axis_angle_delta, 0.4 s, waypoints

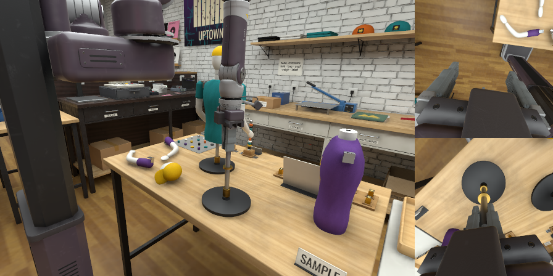R 312 -209 206, -1 0 -100, 39 92 0, 16. L 174 529 466, 0 0 -100, 0 -100 0, 94. Base. Camera -197 -635 441, 67 68 -30, 72 -70 2

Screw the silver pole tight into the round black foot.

right position: 0.0 0.0 0.1; rotation: -0.01 0.01 -1.00 52.5; gripper: 0.0
left position: 0.0 0.0 0.0; rotation: 0.67 -0.74 0.00 0.1
base: 0.0 0.0 0.0
